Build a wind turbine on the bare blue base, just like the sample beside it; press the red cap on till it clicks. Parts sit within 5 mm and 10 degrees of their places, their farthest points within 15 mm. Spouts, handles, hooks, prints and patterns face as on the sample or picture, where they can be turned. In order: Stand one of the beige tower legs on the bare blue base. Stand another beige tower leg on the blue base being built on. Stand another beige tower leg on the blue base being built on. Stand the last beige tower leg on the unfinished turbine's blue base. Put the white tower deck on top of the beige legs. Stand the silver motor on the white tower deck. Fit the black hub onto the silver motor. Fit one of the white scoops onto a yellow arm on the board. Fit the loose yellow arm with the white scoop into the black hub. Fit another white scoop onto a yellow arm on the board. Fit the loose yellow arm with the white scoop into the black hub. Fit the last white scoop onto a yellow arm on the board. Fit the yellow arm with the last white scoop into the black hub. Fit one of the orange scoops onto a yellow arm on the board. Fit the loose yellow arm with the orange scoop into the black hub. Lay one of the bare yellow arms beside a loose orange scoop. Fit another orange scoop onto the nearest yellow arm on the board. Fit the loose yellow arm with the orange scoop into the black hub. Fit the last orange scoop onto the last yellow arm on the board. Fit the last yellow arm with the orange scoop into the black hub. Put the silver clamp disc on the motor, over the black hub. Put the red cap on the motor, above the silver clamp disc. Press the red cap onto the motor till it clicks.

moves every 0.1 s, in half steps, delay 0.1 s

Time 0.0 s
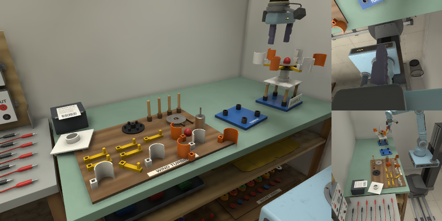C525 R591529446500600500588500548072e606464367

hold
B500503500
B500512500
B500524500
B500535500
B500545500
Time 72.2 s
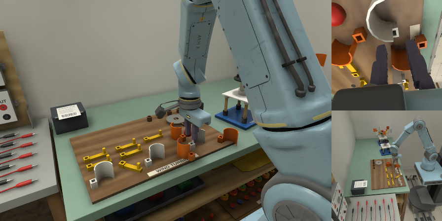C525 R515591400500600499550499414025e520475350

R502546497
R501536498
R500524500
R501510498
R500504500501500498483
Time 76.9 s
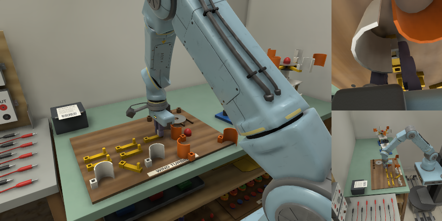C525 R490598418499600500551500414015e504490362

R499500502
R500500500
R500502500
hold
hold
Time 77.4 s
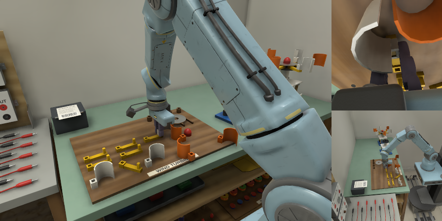C525 R490598418499600500551500414015e504490362

hold
R500502500500500500510
hold
hold
hold
R498500499
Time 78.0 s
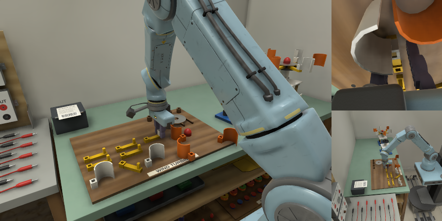C525 R490599418499600500551500414025e504490362

R492502498
R487506494
R479510489500502500497
R474512484
R479510485
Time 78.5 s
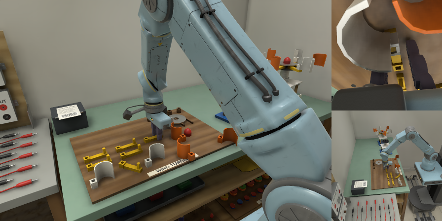C525 R487600416499600500550500413023e502491361

R487506490
hold
R498500499500500500485
hold
hold
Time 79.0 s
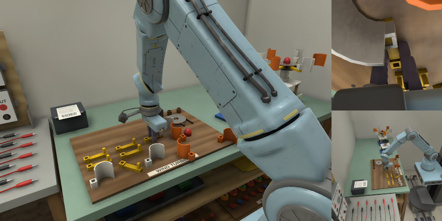C525 R484601415499600500550500413014e500491360

hold
R500496500
R500482500
R504458500
R515426507500498500500
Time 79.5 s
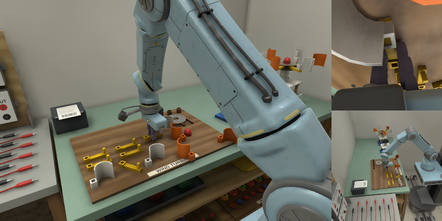C525 R484599415499600500550500414013e501490360

R529402513
R553400525500498500500
R575414534500498500500
R593432543500496500500
R604446548
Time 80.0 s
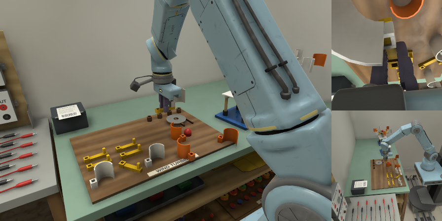C525 R498574421499600500552501415013e512480354

R607454552500496500500
R607458552
R608456550500496500500
R606458549501496498500
R608456550501496498500
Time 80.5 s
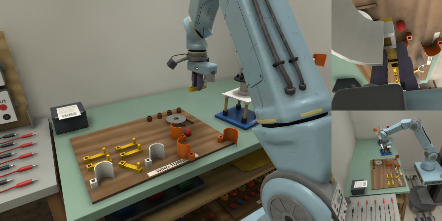C525 R530561436499600500556501417013e529478361

R606458549
R606458549500496500500
R608458550
R608458550500496500500
R608458550503496499500
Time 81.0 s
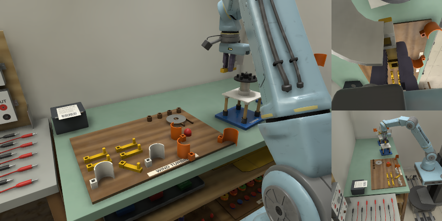C525 R560548450499600500559500419013e542484372

R606466549503496499500
R603482547
R580522538500498500500
R554550526
R527554514
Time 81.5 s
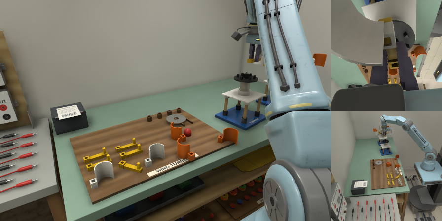C525 R582547460499600500561501420013e554493383

R509542505
R500522500
hold
R500500500
hold
R500500500
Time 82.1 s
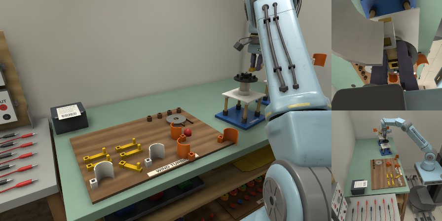C525 R585555462499600500561501420013e556496385

R499504502499498502500
R498508503
R498508503497498501500
R499506502
R500506500
hold
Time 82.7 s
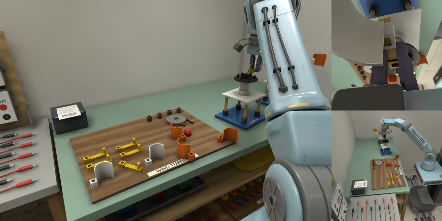C525 R584557462499600499562500421013e557498387

R498504499
R500506500
R500508500
R500510500
R500510500
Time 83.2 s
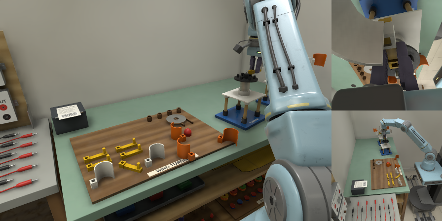C525 R584558462498600499562500421013e556498387

R500508500
R500508500
R500508500
hold
hold
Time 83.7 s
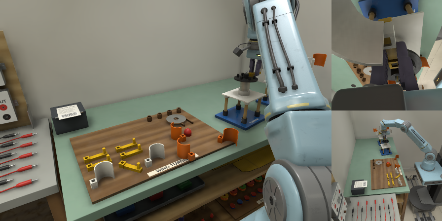C525 R584560462498600499562500421013e556498387

R500500500501500498510
hold
R500500500
hold
hold
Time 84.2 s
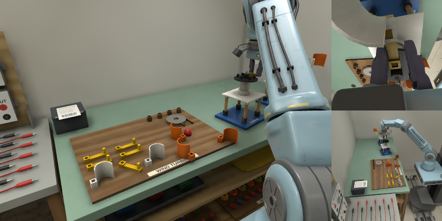C525 R584560462499600499562500421023e556498387

R499490502
R498474503
R496452500
R494432494
R475444480
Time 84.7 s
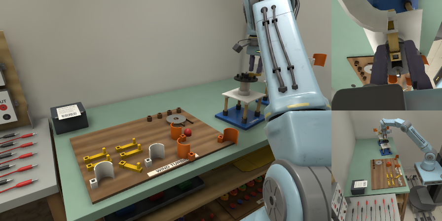C525 R583553462499600499562500421023e556496385

R451478461499502502500
R427510443
R414528433500504500500
R407536426
R405538425500504500500
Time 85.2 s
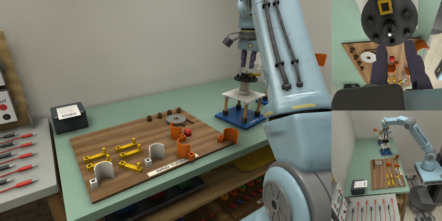C525 R569551451499600499560500420023e547485374

R408536427500504500500
R408536427500504500500
R408538427
R408538427498502499500
R407536426498504499500
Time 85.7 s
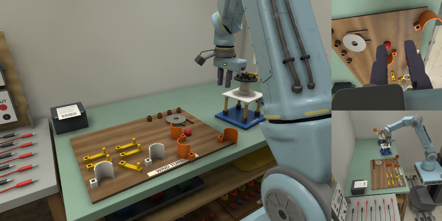C525 R541562428499600500557501418023e533473354

R408536427500504500500
R407536426500504500500
R408536427
R408536427500502500500
R408538427499504502500
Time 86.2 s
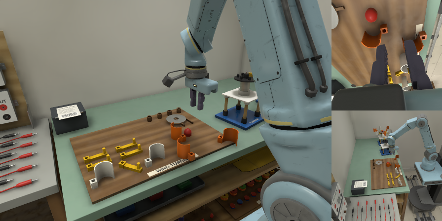C525 R516573407500600500555500416023e525471343

R407538426499504502500
R408536427
R410536428500502500500
R414536433498504499503
R430528445
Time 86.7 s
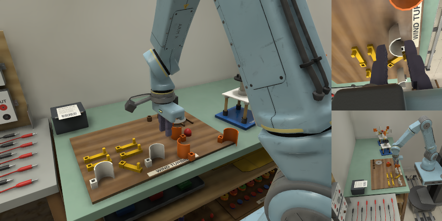C525 R493582389499600500552501415023e516472338

R453518462500502500500
R477508481
R491504492
R498500499
hold
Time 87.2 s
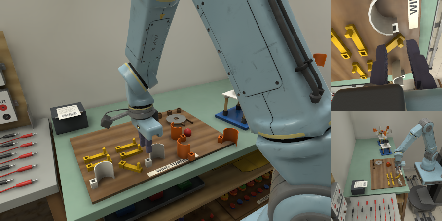C525 R482587380500600500551500414026e509473335

hold
hold
R502508501
R502520501
R501534498499500497500
R501542498
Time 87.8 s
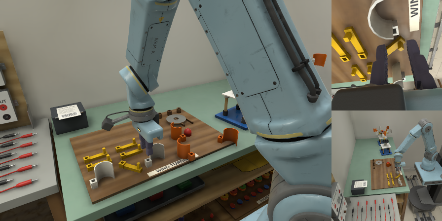C525 R482590380500600500550500414026e507475337

R501546498
R503544499
R501534498
R499522497
R501512498
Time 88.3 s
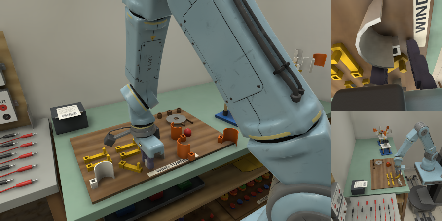C525 R482601380501600500551499414026e502480342

hold
hold
R500500500500500500482
hold
hold
hold
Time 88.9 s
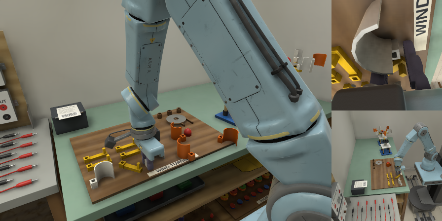C525 R482601380501600500550499414016e502480342

hold
hold
R500496500
R499482502
R496466507
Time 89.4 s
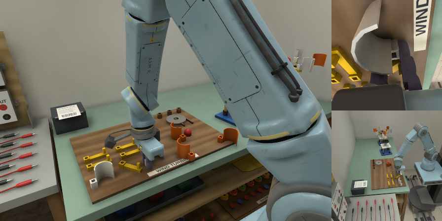C525 R483601380501600500551499414015e502480342

R487452529
R475446555501500503500
R467458569
R470478568
R478506547
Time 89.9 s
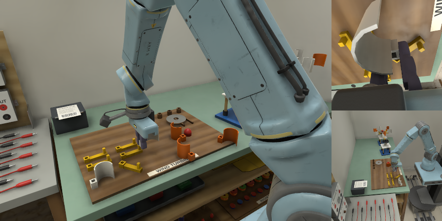C525 R478589390500600500551500414015e504478341

R490522524
R496518507
hold
hold
R500500500
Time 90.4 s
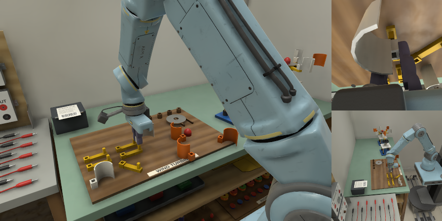C525 R474592396500600500550500414015e501482346

hold
R500504500
R500508500
R500510500
R498510499
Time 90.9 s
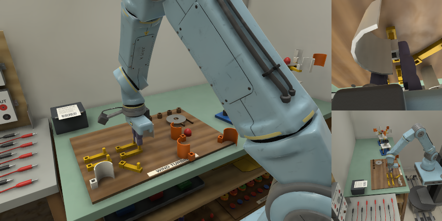C525 R474593397500600500551500414015e501483346

R498508499
R500506500
R500504500
R500506500
R500508500
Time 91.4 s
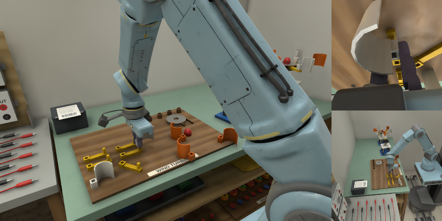C525 R474595396500600500550500414015e500484347

R500510500
R500512500
R500514500
R500514500
R500514500
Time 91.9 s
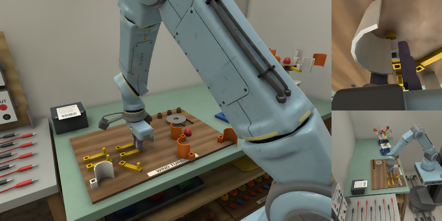C525 R474597396500600500551500414015e499485348

R500516500
R500516500
R500516500
R500518500
R500518500499500502500
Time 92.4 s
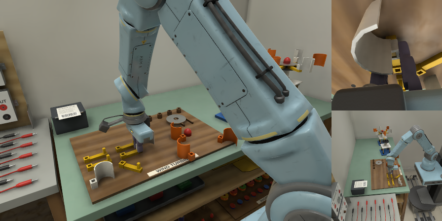C525 R474599396500600500551500414015e498486349

R500500500
R500500500500500500500
R500502500
hold
hold
hold
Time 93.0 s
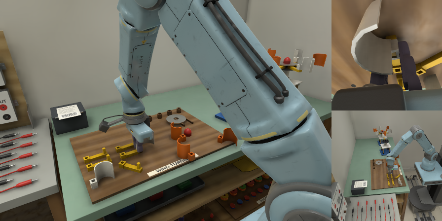C525 R474599396500600500551500414015e498486349

R500502500500500500510
hold
hold
hold
R498500499
R492502498499500502500
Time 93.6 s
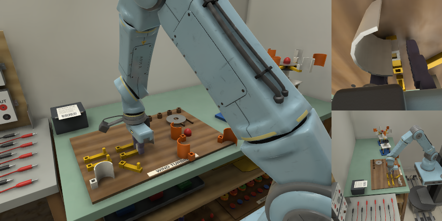C525 R474599396500600500551500414026e498486349

R483506494
R475510487
R474512484500500500497
R481508486
R491504492
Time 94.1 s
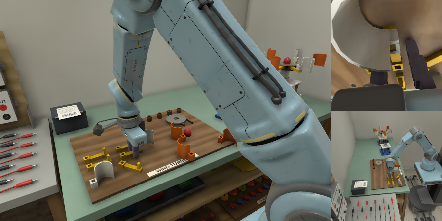C525 R469601394499600500551500414023e495487348

hold
R498500499500500500485
hold
R500500500
hold
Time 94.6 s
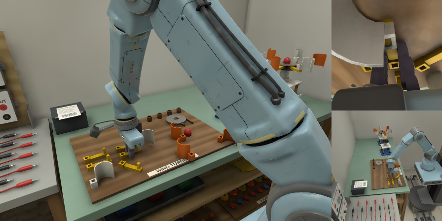C525 R468601393499600500551500414014e494487348

hold
hold
R500490500
R502472501
R519454512500488500500
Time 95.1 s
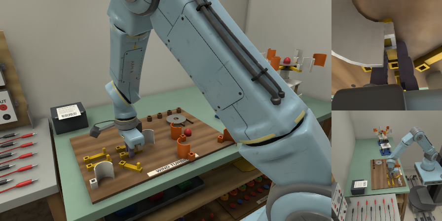C525 R468601393499600500551500414013e495487347

R545444530500470500500
R571442548500452500500
R590448560502440501500
R600452566502434501500
R600454566501434498500
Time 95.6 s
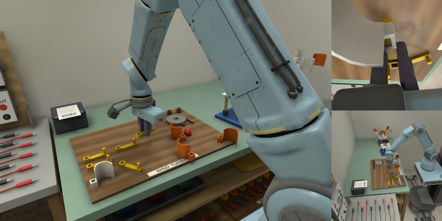C525 R482586403498600500576501435013e510479350

R598456565501432498500
R602456567503430499500
R600454566503432499500
R600452566503432499500
R599454568500432500500
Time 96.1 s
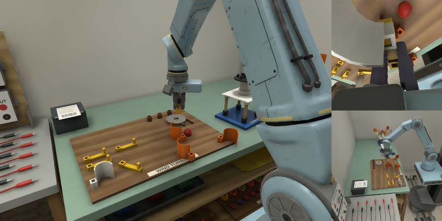C525 R513573423499600500600501500013e533476358

R599456568500432500500
R600456566503432499500
R602454567503430499500
R600454566501432498500
R600458566500432500500
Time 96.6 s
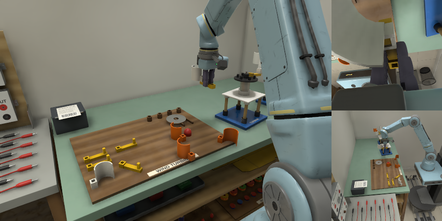C525 R540560441499600500579501561013e548479367

R594460560502436501500
R581468555503444499500
R558488540503458499500
R533514523500476500500
R514520508500490500500
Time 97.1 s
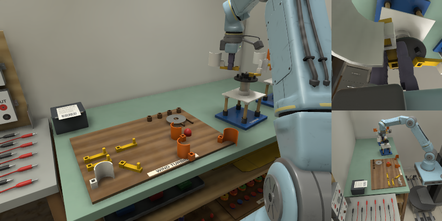C525 R561553456499600500541500591013e559487376

R503512502
hold
R500500500
hold
R499502502498500499500
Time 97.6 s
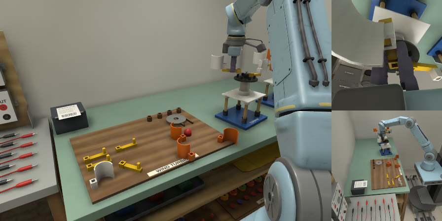C525 R562555456499600500539500592013e559487376

R499506502496498500500
R498508503496498500500
R499506502
R498506499498500499500
R500506500
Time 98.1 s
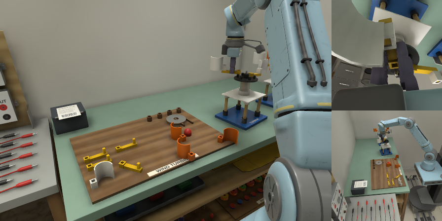C525 R562557457500600498538502593013e559489378

R499506502
R500506500
R499508497
R498508499
R498508499
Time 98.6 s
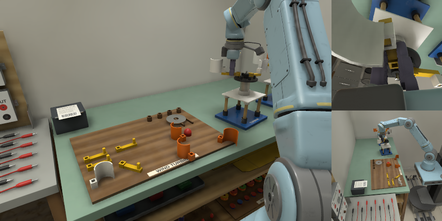C525 R562559456500600497538503593013e559489378

R498508499
R500508500
hold
hold
R500500500500500500510
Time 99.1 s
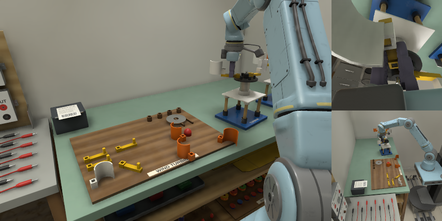C525 R562560456500600497538502593013e559489379

hold
hold
hold
hold
R499488497
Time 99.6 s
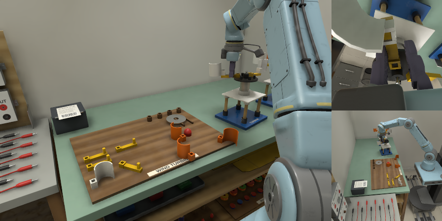C525 R562560456500600497538502593023e559489379

R499470497
R494446494500498500500
R489430491
R467448473500492500500
R445486452502486501500
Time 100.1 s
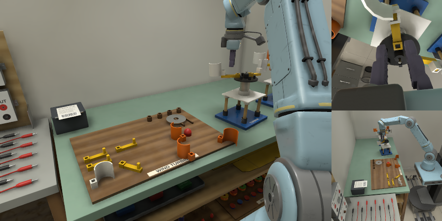C525 R560548454500600498537502593023e558487376

R423514434502482501500
R415528424500480500500
R408534420500478500500
R408534420500478500500
R408532417500480500500
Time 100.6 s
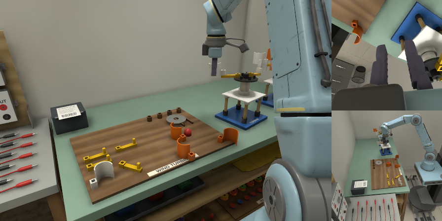C525 R535554433500600498516502599023e549474359

R409532418500480500500
R409534418499478502500
R410534421499478502500
R410534421502480501500
R406532419502480501500
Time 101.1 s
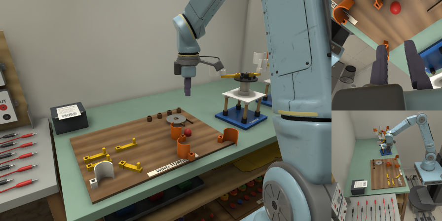C525 R510564410500600499496501600023e542470349

R409532418500478500500
R410534421500478500500
R410532421499480502500
R409534418499480502500
R409534418500478500500
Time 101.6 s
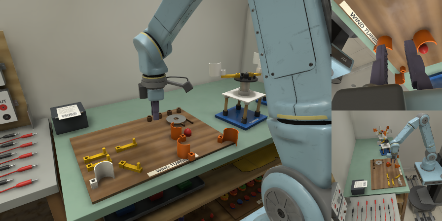C525 R488572390500600499479501598023e534470346

R408534417502478501500
R409534418502480501500
R409534418500480500503
R411532424500480500500
R417530428499480502500
